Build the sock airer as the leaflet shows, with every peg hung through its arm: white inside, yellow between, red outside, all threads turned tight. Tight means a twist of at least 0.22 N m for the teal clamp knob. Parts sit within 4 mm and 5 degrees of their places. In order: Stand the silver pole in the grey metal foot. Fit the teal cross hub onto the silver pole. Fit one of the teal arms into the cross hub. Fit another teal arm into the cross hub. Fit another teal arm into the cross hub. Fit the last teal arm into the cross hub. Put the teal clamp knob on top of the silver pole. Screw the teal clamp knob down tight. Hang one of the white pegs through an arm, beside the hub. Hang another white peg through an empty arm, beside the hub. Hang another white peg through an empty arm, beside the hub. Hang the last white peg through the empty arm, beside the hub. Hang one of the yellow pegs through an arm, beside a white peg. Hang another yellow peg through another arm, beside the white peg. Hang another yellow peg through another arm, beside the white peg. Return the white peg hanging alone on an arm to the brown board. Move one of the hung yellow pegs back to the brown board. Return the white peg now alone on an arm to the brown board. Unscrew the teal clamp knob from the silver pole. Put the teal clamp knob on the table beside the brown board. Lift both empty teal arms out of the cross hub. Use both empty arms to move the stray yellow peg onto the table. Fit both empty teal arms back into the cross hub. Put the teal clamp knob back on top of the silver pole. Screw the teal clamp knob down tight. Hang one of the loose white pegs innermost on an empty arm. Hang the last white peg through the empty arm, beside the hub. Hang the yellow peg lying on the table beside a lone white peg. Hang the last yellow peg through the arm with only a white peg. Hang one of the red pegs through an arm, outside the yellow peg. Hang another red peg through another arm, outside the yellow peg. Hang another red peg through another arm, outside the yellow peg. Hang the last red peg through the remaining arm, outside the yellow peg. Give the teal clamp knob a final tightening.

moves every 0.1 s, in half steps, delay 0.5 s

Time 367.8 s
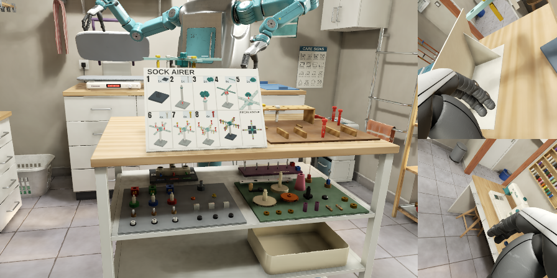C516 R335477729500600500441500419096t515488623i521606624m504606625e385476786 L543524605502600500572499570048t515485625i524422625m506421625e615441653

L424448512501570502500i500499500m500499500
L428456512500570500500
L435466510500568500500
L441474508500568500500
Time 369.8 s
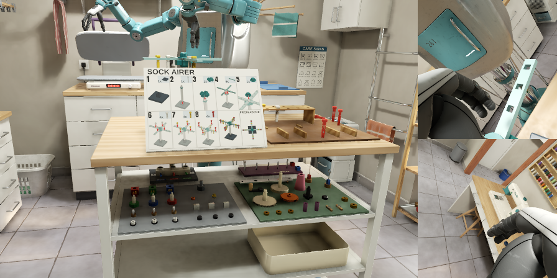C516 R335477729500600500441500419096t515488623i521606624m504606625e385476786 L481497614500600500481500402044t515483624i524424625m506424625e538460610

L487504502498526501500e475482512
L491500501498516501500e486488507
L496500501500508500500e493496504
L500500500500502500500e496500501
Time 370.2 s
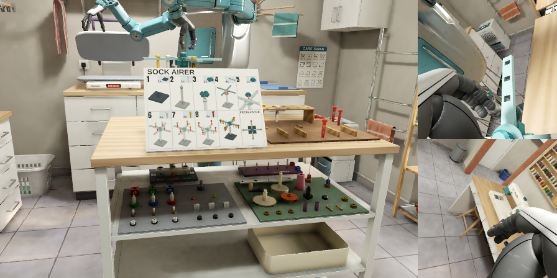C516 R335477729500600500441500419096t515488623i521606624m504606625e385477786 L474499616500600500440500420044t515483624i524424625m506424625e523451613

Le500496500
hold
hold
hold
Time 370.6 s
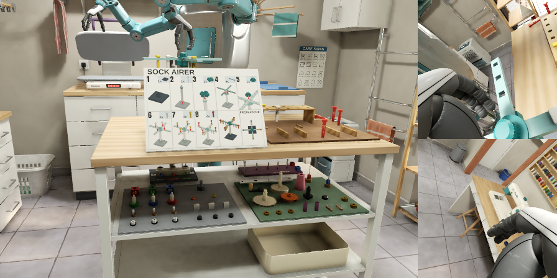C516 R335477729500600500441500419096t515488623i521606624m504606625e385477786 L471499616500600500425500434044t515483624i524424625m506424625e517446616

L500510500
L500522500e500506500
L500528500e497498502
L499528498
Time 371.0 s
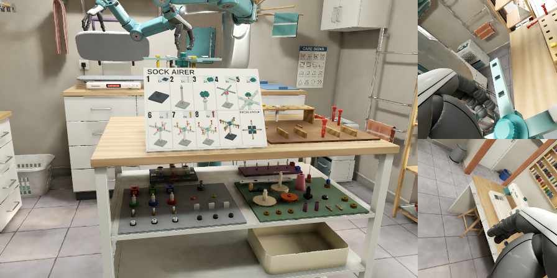C516 R335477729500600500441500419096t515488623i521606624m504606625e385477786 L471499616500600500424500435044t515483624i524424625m506424625e517446616

L499522498
L500516500
L500508500
hold
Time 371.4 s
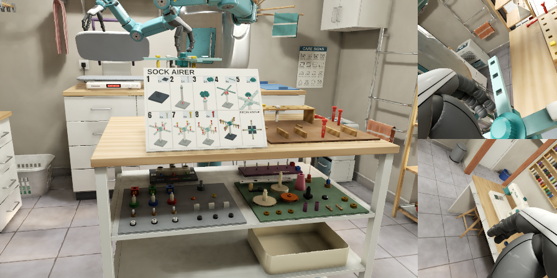C516 R335477729500600500441500419096t515488623i521606624m504606625e385477786 L471502616500600500424500435044t515483624i524424625m506424625e517446616

hold
L500500500t500497500i500503500m500503500
Lt500495500i500505500m500505500
Lt500495500
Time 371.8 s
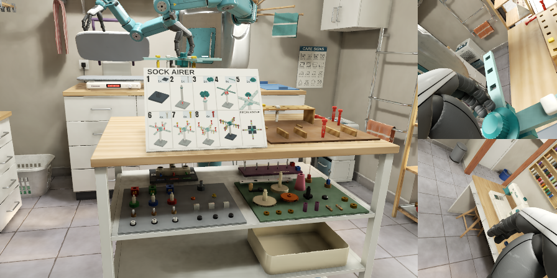C516 R335477729500600500441500419096t515488623i521606624m504606625e385477786 L470506616500600500424500435044t515483624i524424625m506424625e516447616

Lt500495500i500505500m500505500
Lt500496500i500505500m500505500
Lt500496500i500505500m500505500
Lt500496500i500505500m500505500
Lt499500500i500501500m500505500
Lt500489498i500504499m500504499
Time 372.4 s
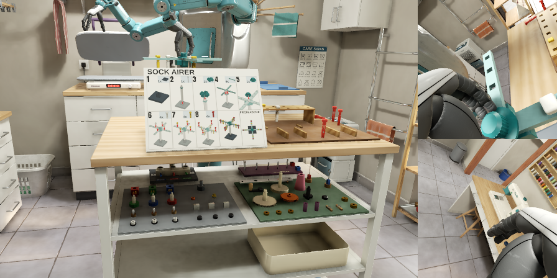C516 R335477729500600500441500419096t515488623i521606624m504606625e385477786 L470506616500600500424500435036t515479624i524428625m506428625e516448616

Lt502478493i499509497m500508496
Lt503473491i499511496m500510495
Li498512496
Lt502475492i498514496m499513495
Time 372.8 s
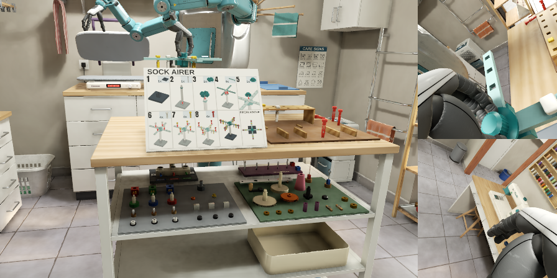C516 R335477729500600500441500419096t515488623i521606624m504606625e385477786 L470506616500600500424500435028t515476625i524433626m506434626e516448616

Li498515496
Lt503474491
hold
L500500500500490500500t503472490m500513495
L500500500500472500500i497515496
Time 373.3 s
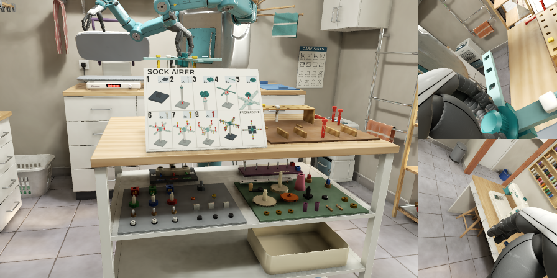C516 R335477729500600500441500419096t515488623i521606624m504606625e385477786 L471507616500600500424500435024t515473624i524433625m506434625e516448616

L500500500500458500500t503471489i497516495m500514494
L500500500500452500500
L500500500500452500500e527496489
L500500500501452502500t509471489i497514495
L500500500501450502500
L498500501500450500500t515471490m498517494
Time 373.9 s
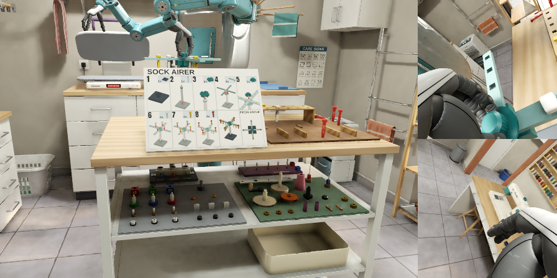C516 R335477729500600500441500419096t515488623i521606624m504606625e385477786 L470506616500600500430500428024t515473624i524434625m506434625e517448616

L498500501500450500500
L498498501500452500500t515471490i498510497m498518493
L497498499501462502500e536494493
L497500499501478502500t516471489i499508498m498519492
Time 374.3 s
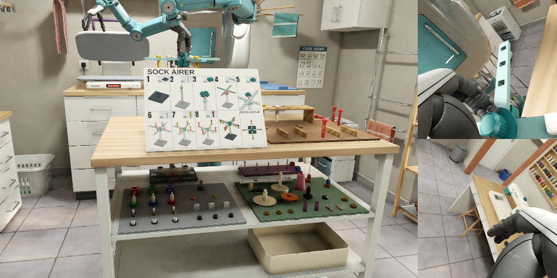C516 R335477729500600500441500419096t515488623i521606624m504606625e385477786 L471507616500600500458500409023t507473623i524436625m508433625e523448613

Lt518470489
hold
Lt520470488m497520491
L497500499498494501500
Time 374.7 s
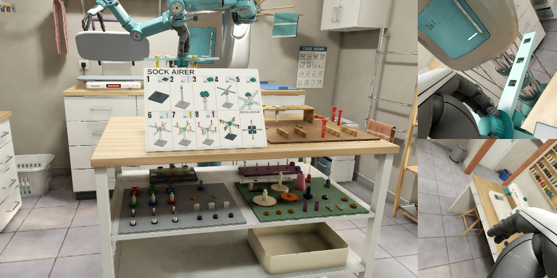C516 R335477729500600500441500419096t515488623i521606624m504606625e385477786 L471506616500600500492500400022t508472623i523439624m508432626e531449611

L497500499498482501500
L497500499500466500500t520470488i498507497
L499500498500458500500
L500500500500458500500t511472489i497511495m499518492
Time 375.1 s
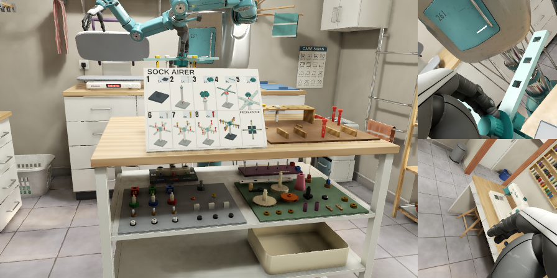C516 R335477729500600500441500419096t515488623i521606624m504606625e385477786 L471506616500600501500501400021t507472623i524440624m508431626e533448611

L502500499500460500500t501474490i497514495m500514494e538488499
L500498500500462500500t495475491
L500498500500476500500t493475491m500511495
L500498500500490500500t492478493i499513496m500510496
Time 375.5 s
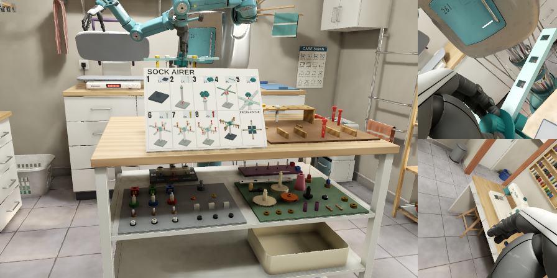C516 R335477729500600500441500419096t515488623i521606624m504606625e385477786 L470506616500600500511500401022t517472624i524437625m506432625e536448610

Lt492483495i499510497m501508496
Lt492483495m501508497
Lt492482494i499509497
Li499509498
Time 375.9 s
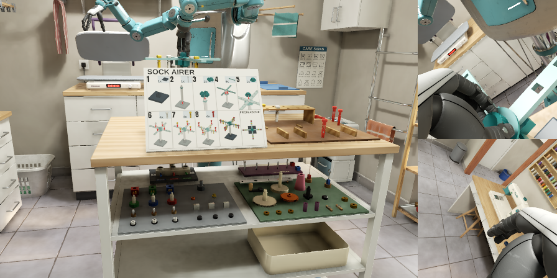C516 R335477729500600500441500419096t515488623i521606624m504606625e385477786 L470507616500600500540500408019t529470623i523436625m505437624e544447609

L500500500t493479493i499510497m500511495
Lt497489498i500505499m500506498
Lt501500500i500500499m500501500
Lt502501500i500499500m500499500
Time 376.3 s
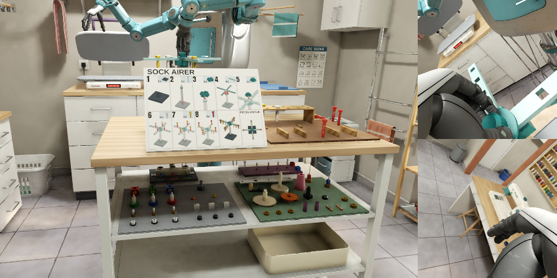C516 R335477729500600500441500419096t515488623i521606624m504606625e385477786 L470506616500600500544500410021t524472624i523436625m506435625e545447609

Lt501501500i499498500m500498500
Lt500501499i499498500m500498499
Lt500502500i500497500m500497500
Lt496505500i500494500m500495500
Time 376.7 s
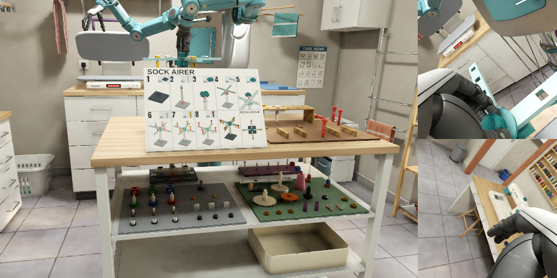C516 R335477729500600500441500419096t515488623i521606624m504606625e385477786 L470506616500600500544500410022t522472624i523436625m506435625e545447609

Lt494504500i501495500
Lt493503500m501497500
hold
Lt497500500
hold
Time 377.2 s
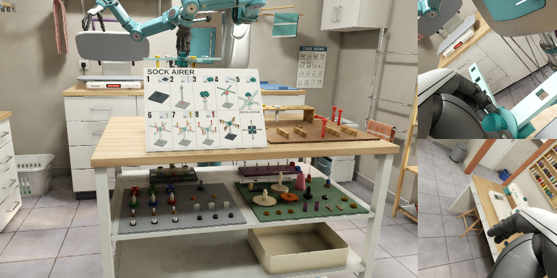C516 R335477729500600500441500419096t515488623i521606624m504606625e385477786 L470506616500600500544500410028t524475624i523432625m506431625e545447609

hold
hold
Lt499496500i500503500m500505500
hold
Lt500496500i500503500m500505500
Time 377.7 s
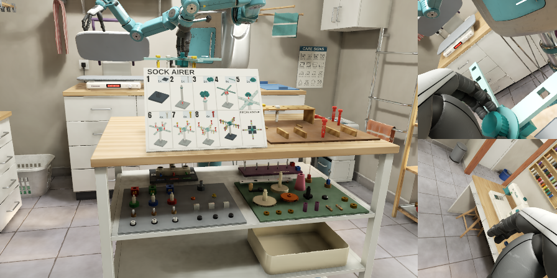C516 R335477729500600500441500419096t515488623i521606624m504606625e385477786 L470506616500600500544500410036t516479624i524428625m507428625e545447609

Lt500496500i500503500m500505500
Lt500501500i500503501m500501500
Li500503501
Lt500499500i500499500m500501499
Lt501492499i500500499m500504499
Lt501487498i499502499m500506499
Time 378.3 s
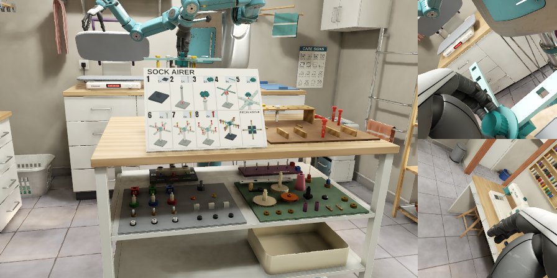C516 R335477729500600500441500419096t515488623i521606624m504606625e385477786 L470506616500600500544500410029t515476624i524431625m507432625e545447609

Lt501487497i499505499m500506498
Li499506499m499507498
Lm499508497
Lt501488497
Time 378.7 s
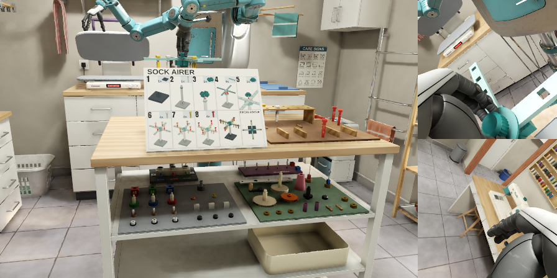C516 R335477729500600500441500419096t515488623i521606624m504606625e385477786 L470506616500600500544500410029t515477624i524432626m507433625e545447609

hold
hold
L500498500500484500500t501487497
L500498500500466500500
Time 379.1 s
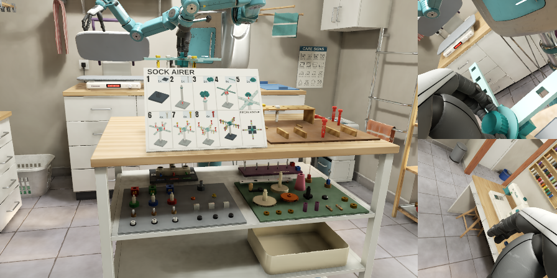C516 R335477729500600500441500419096t515488623i521606624m504606625e385477786 L470506616500600500544500410026t515474624i523433625m506433626e545447609

L502498499500448500500
L502500499500432500500e557482505
L500500500498416501500
L500500500498408501500e553454515
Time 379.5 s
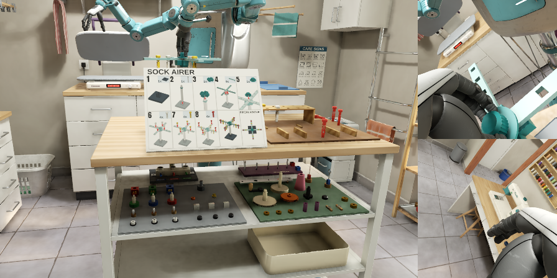C516 R335477729500600500441500419096t515488623i521606624m504606625e385477786 L470506616500600500545500410026t515474624i523433625m506434625e545447609

L500500500501416502500
L500500500501430502500
L500500500501438502500
L501500502502440499500e496460512
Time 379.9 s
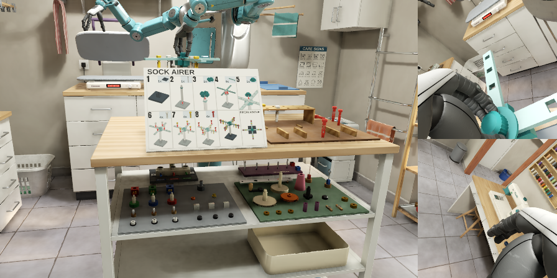C516 R335477729500600500441500419096t515488623i521606624m504606625e385477786 L471507616500600500577499436026t514474624i524433625m506434625e554445610

L499500503502440499500e501492502
L498500501500440500500e504524492
L499500498500436500500e501542487
L501500497500420500500
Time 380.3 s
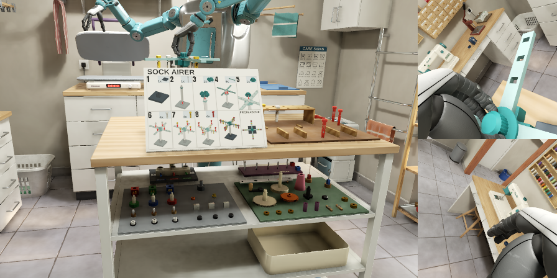C516 R335477729500600500441500419096t515488623i521606624m504606625e385477786 L471506616500600499599500488026t514474624i524433625m506434625e561435613

L499500498501404502500
L497500499499398503500
L497500499498396501500
L499500498500396500500
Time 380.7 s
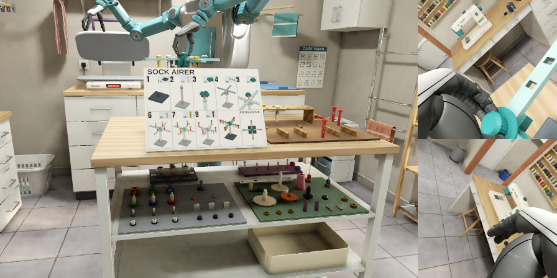C516 R335477729500600500441500419096t515488623i521606624m504606625e385476786 L471506616501600500595500530026t514474624i524433625m506434625e562432614

L500500500502396499500e395488512
L500500500501394497500e395488520
L500500500499394498500
L498500501499396498500e417498524
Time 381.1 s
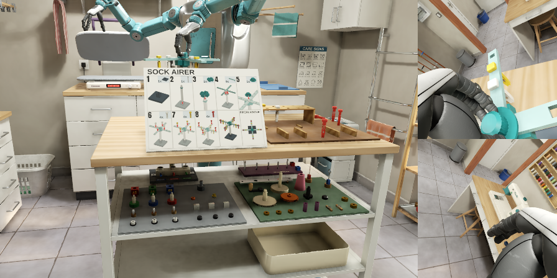C516 R335477729500600500441500419096t515488623i521606624m504606625e384477786 L471506616499600500555500583026t514474624i524433625m506434625e553436612

L501500502502398499500e426478533
L501500502500408500500e440474533
L500500500500420500500e454480528
L500500500500438500500
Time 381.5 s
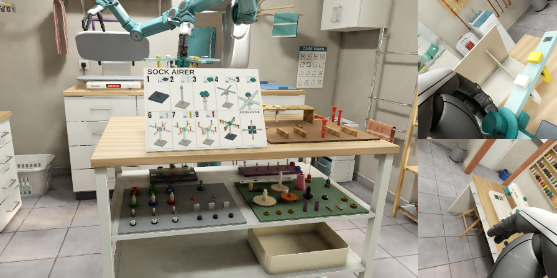C516 R335477729500600500441500419096t515488623i521606624m504606625e385477786 L470506616499600500483500599026t514474624i524433625m506434625e532435613

L500500500500456500500t502490498i500504499m500506498
L500500500500476500500t501497500i500501500m500502500
Lt500501500i500499500m500499500
L500500500500500500500t500501500i500498500m500499500
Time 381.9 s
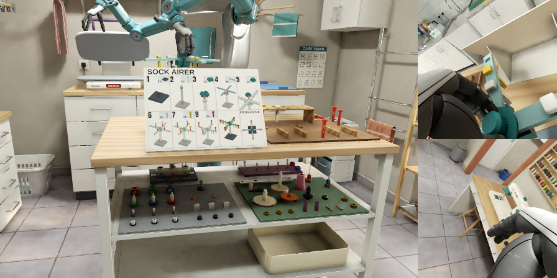C516 R335477729500600500441500419096t515488623i521606624m504606625e385477786 L471506616500600500424500565026t514474624i524433625m506434625e517432619

Lt500501500i500498500m500498500
Lt500502500i500497500m500498500
Lt501505500i500494500m500493500
Lt501509500i500491500m500490500
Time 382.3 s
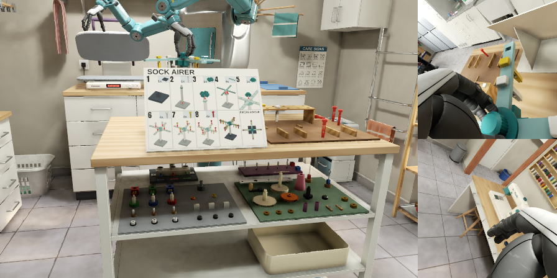C516 R335477729500600500441500419096t515488623i521606624m504606625e385477786 L471506616500600500409500541027t514476625i524433625m506433626e513432621

Lt501507500
hold
hold
L500500500500516500500
L500500500500534500500
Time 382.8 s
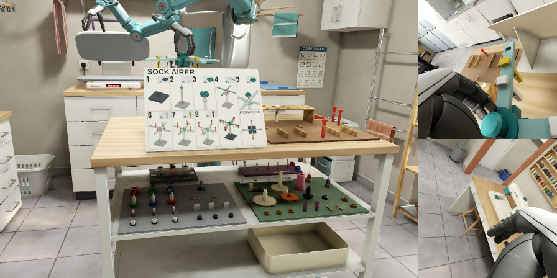C516 R335477729500600500441500419096t515488623i521606624m504606625e385477786 L471506616500600500409500541036t514479625i524428625m506428626e513432621

L500500500500554500500e516480499
L500500500500570500500
L500498500500586500500
L502500499500600500500e554476488
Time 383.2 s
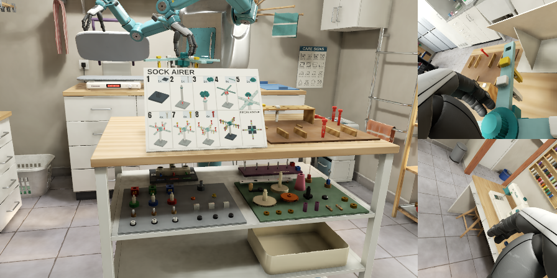C516 R335477729500600500441500419096t515488623i521606624m504606625e385477786 L471506616500600500409500542048t515485625i524422625m506421626e513432621

L502500499500606500500
L500500500500606500500
L500500500500606500500e593492481
L500500500500608500500
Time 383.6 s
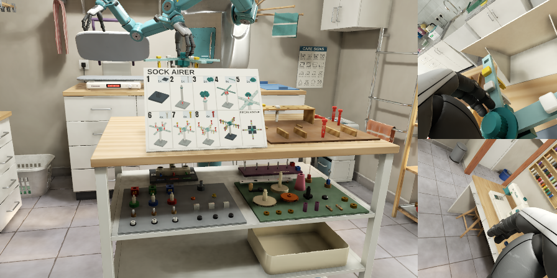C516 R335477729500600500441500419096t515488623i521606624m504606625e385477786 L470506616500600500436500577048t515485625i524422625m506421626e517429621

L501500502500608500500e614530479
L501500502500606500500e610550481
L501500497501600502500
L501500497503594501500
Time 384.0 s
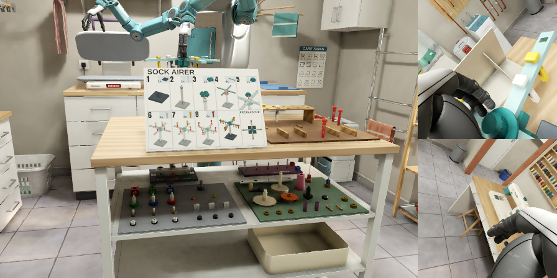C516 R335477729500600500441500419096t515488623i521606624m504606625e385477786 L470506616500600500507500600048t515485625i524422625m506421626e530425617

L501500497502584499500
L498500497501574502500
L498500497501566502500e512520497
L499500496500566500500e514552488
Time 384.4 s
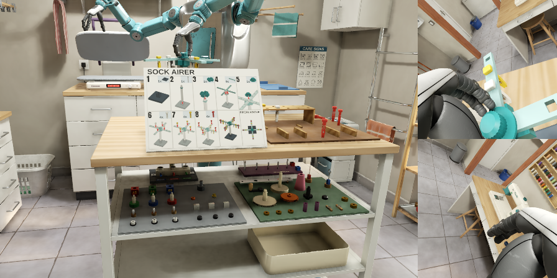C516 R335476729500600500441500419096t515488623i521606624m504606625e385477786 L471506616501600499575500566048t515485625i524422625m506421626e552430613

L501500497500570500500
L502500499500574500500
L500500500500582500500
L498500501500596500500
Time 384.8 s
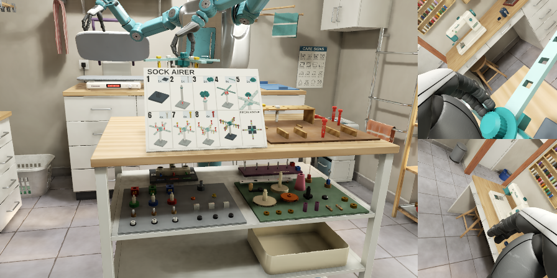C516 R335477729500600500441500419096t515488623i521606624m504606625e385477786 L470506616500600500599500513048t515485625i524422625m506421626e562432614

L498500501500606500500e425532488
L498500501500608500500
L498500501500608500500e399512500
L498502501500608500500
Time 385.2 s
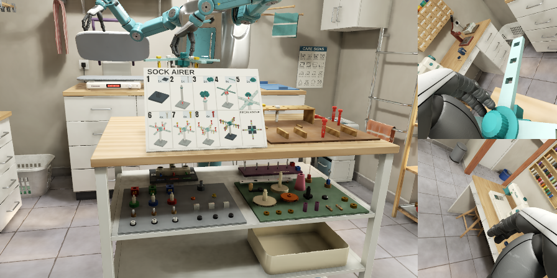C516 R335477729500600500441500419096t515488623i521606624m504606625e385477786 L471506616501600500593499463048t515485625i524422625m506421626e562442611

L500502500497610499500e397498516
L500500500497610499500
L500500500496602498500t500493500i500505500m500506500
L500502500496588498500e435494522
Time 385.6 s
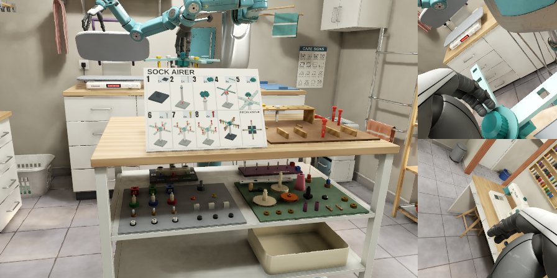C516 R335477729500600500441500419096t515488623i521606624m504606625e385476786 L471506616500600500542500409048t515485625i524422625m506421626e548449609

L501500497496572498500i500505500m500506500
L501498497496554498500t500495500i500505500e467478515
L501500497497534499500t500496500i500505500m500500499
Lt500496500i500505500
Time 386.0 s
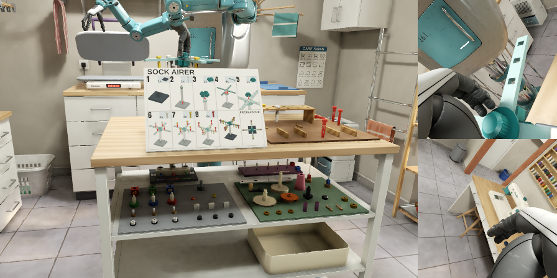C516 R335477729500600500441500419096t515488623i521606624m504606625e385476786 L470506616498600501466501406048t515485625i524422625m506421626e528450612

Lt500495500i500505500m500499500
L500500500500502500500t500495500i500505500
L500500500500494500500t500497499i500501500m500501500
L500500500500478500500t501492498i499503499m500504499e507498496
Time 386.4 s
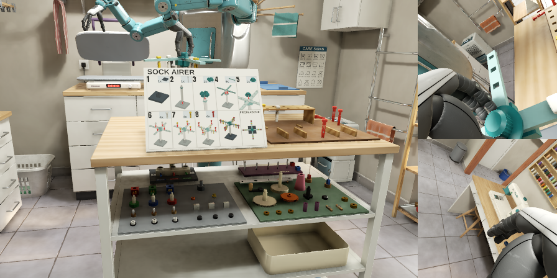C516 R335477729500600500441500419096t515488623i521606624m504606625e385477786 L470506616500600500427500432034t515477625i524429625m506428626e517449616

L500500500500456500500t501487496i499506498m500506498
L500500500500438500500i499507498
L500500500500420500500t503488497i499509498m500504499e550502481
L502500499500402500500t505490498i498510498
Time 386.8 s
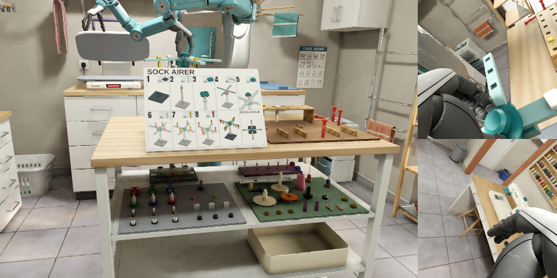C516 R335477729500600500441500419096t515488623i521606624m504606625e385477786 L470506616499600500424500435030t515475625i524432626m506427625e516448616

L502500499500390500500m500502500
L502500499501386502500
Re500502500 L502500499501384502500t505489498e612492488
L503500501501384502500
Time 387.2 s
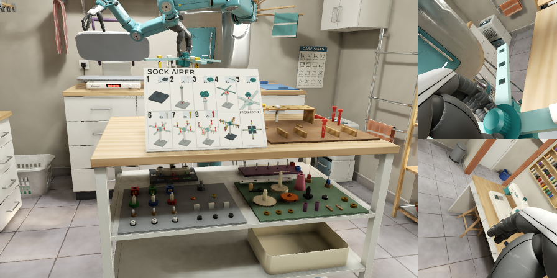C516 R335477729500600500441500419096t515488623i521606624m504606625e385477786 L470506616500600500452500412024t512471624i525431626m506432624e520448614

L501500502501388502500e597476505
L501500502498396501500
L500502500498404501500e558458514
L498502501499418503500
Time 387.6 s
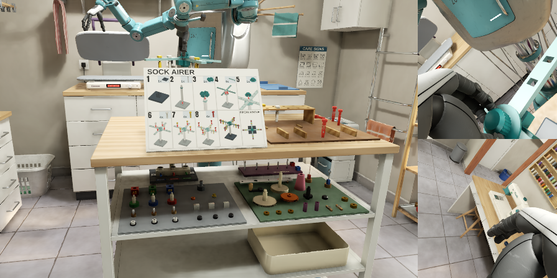C516 R335477729500600500441500419096t515488623i521606624m504606625e385477786 L470506616500600499528499404024t513472624i524432626m506434624e538449610

L501502502501432502500e517450515
L501502502501438502500
L501502502500440500500e501470509
L501502504502438499500t505489497i498511497e504504499
